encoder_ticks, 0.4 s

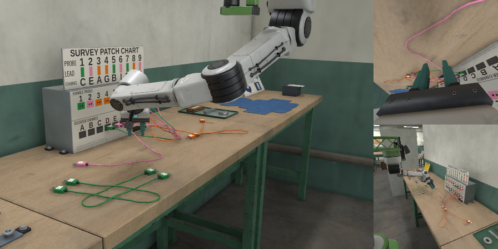R joints -87 69 100 87 -100 -59 61, 788 194 104, 34 -46 -82, 81 59 0, 34. Torso joints 530. Base. Camera -16 1195 449, 50 -83 -24, -86 -52 2
1063,2830,3189,3034,914,1380,2742,34,530,0,0,2048

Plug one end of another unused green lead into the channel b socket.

1028,2829,3168,2862,835,1102,3248,34,530,0,0,2048
